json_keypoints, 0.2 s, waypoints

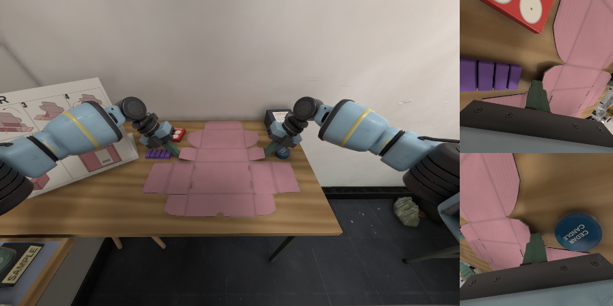R 640 -155 26, 1 45 -89, -1 -89 -45, 0. L 641 203 27, 0 -45 -89, 1 -89 45, 0. Base. Head -1 46. Camera 218 -1 456, 70 -1 -72, -1 -100 0
{"right": {"points": [639.7, -208.6, 133.5, 640.5, -145.8, 30.8, 640.3, -163.6, 21.8]}, "left": {"points": [640.9, 257.5, 134.2, 641.3, 194.0, 31.8, 641.1, 211.8, 22.7]}, "base": [0.0, 0.0, 0.000], "head": [-0.012, 0.799]}

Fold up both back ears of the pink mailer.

{"right": {"points": [639.4, -196.7, 140.3, 639.7, -124.9, 43.7, 639.7, -141.9, 33.1]}, "left": {"points": [641.4, 244.7, 141.1, 641.0, 173.0, 44.4, 640.9, 190.2, 33.7]}, "base": [-0.1, 0.0, 0.000], "head": [-0.013, 0.798]}
